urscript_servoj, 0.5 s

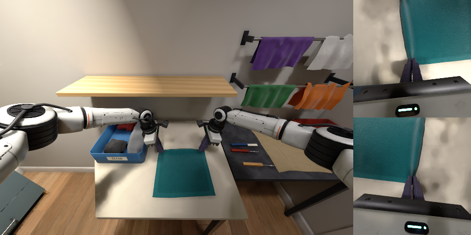R joints 77 28 -94 65 93 -67 124, 575 -142 28, 4 22 -97, 100 2 4, 4. L joints 89 18 -116 65 -71 55 -48, 568 87 28, 4 -22 -98, -100 -2 -4, 4. Torso joints 394. Base. Head 0 38. Camera 157 0 576, 79 0 -61, 0 -100 0
servoj([1.3433, 0.4816, -1.6367, 1.1409, 1.6201, -1.1670, 2.1692]) # right
rq_move(247) # right
servoj([1.5460, 0.3227, -2.0288, 1.1424, -1.2363, 0.9589, -0.8447]) # left
rq_move(247) # left
set_torso([0.394])
set_base([0.000, 0.000, 0.0000])
set_head([-0.0020, 0.6593])

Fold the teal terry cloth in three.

servoj([1.3821, 0.6910, -1.6807, 1.5929, 1.3648, -1.0234, 2.4677]) # right
rq_move(246) # right
servoj([1.7159, 0.4434, -2.1665, 1.5829, -1.5699, 0.7409, -0.4222]) # left
